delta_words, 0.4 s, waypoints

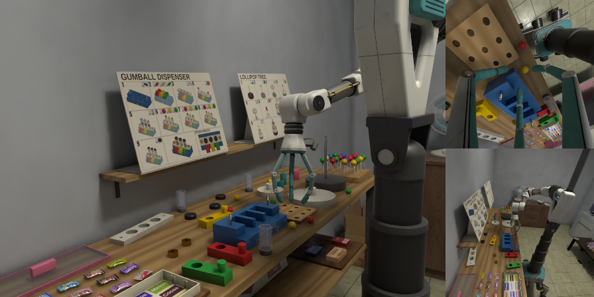R 203 350 1118, -7 98 -20, -12 -20 -97, 62, tips 0 -37 200, 33 19 200, -33 19 200. Base. Camera 1235, -1 16 99, 100 4 0

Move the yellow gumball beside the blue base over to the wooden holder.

R left 6 down 42 near 26 tipnear 1 ccw 6 tipleft 1 close 39t500515498i484492498m515491498 B500500500
